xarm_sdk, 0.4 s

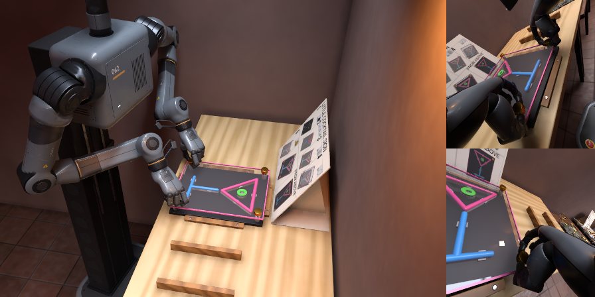R 284 -56 38, 0 2 -100, 87 -49 -1, 8, tips 16 29 107, 25 63 109, 6 44 69, -13 41 61. L 242 160 36, -1 1 -100, -90 44 1, 8, tips 17 -28 107, 25 -62 108, 6 -44 68, -13 -40 60. Base. Camera 798 -937 1006, -29 75 -59, 93 37 1
right.set_servo_cartesian([283.9, -56.4, 38.5, -179.4, -1.1, 60.8])
right.set_gripper_position(68)
right.move_thumb(16.3, 29.3, 107.3)
right.move_index(25.4, 62.9, 108.7)
right.move_middle(5.6, 44.0, 69.1)
right.move_ring(-13.3, 40.5, 61.2)
left.set_servo_cartesian([242.0, 159.7, 36.5, 179.5, 0.2, -116.3])
left.set_gripper_position(74)
left.move_thumb(16.6, -28.4, 106.9)
left.move_index(25.4, -62.4, 108.2)
left.move_middle(5.6, -44.1, 68.4)
left.move_ring(-13.2, -40.1, 60.2)
base.move(0.0, 0.0, 0.0)

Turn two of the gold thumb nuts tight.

right.set_servo_cartesian([284.6, -56.7, 39.4, -179.6, -0.8, 44.1])
right.set_gripper_position(74)
right.move_thumb(16.5, 28.1, 107.2)
right.move_index(25.4, 64.1, 108.7)
right.move_middle(5.6, 44.0, 69.6)
right.move_ring(-13.3, 41.1, 61.3)
left.set_servo_cartesian([244.5, 159.7, 37.0, 179.7, -0.4, -133.7])
left.set_gripper_position(77)
left.move_thumb(16.2, -27.6, 107.2)
left.move_index(25.4, -63.4, 108.1)
left.move_middle(5.6, -44.1, 68.9)
left.move_ring(-13.2, -40.1, 60.7)
